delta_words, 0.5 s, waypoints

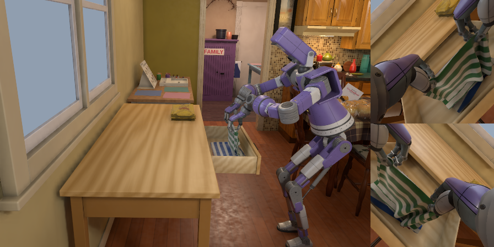R 324 608 1968, 6 100 1, -96 6 -27, 0, tips 16 43 123, 21 58 126, 5 58 125, -13 53 122. L 326 609 1795, 6 100 -2, 97 -7 -24, 0, tips 17 -44 121, 21 -59 125, 4 -59 124, -12 -57 122. Base. Camera 1450, 1 30 95, 100 -2 0

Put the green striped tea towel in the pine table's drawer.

R left 62 down 70 near 1 tipright 1t501511496i500490496m500496498r500501500 L left 62 down 70 near 2 tipright 1t499493497i500507497m500502499r500500500 B500500500
